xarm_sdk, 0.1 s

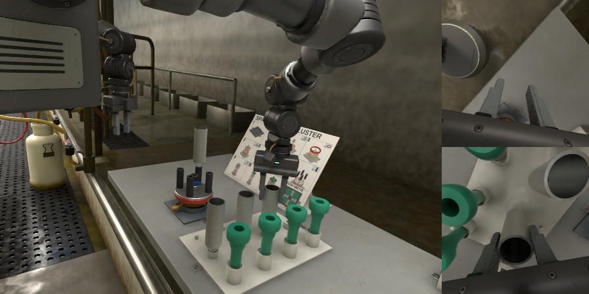R 554 -288 125, 0 0 -100, -36 93 1, 42. L 500 260 214, 0 0 -100, 99 11 0, 35. Base. Camera -111 -530 460, 81 51 -29, 55 -83 7
right.set_servo_cartesian([554.3, -288.4, 124.6, 179.7, -0.2, -159.0])
right.set_gripper_position(321)
left.set_servo_cartesian([499.8, 260.3, 213.9, -180.0, 0.0, 96.2])
left.set_gripper_position(271)
base.move(0.0, 0.0, 0.0)

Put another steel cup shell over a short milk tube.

right.set_servo_cartesian([554.4, -288.4, 135.5, 179.8, -0.1, -159.1])
right.set_gripper_position(243)
left.set_servo_cartesian([499.7, 260.5, 214.0, -180.0, 0.0, 96.2])
base.move(-0.1, 0.0, 0.0)
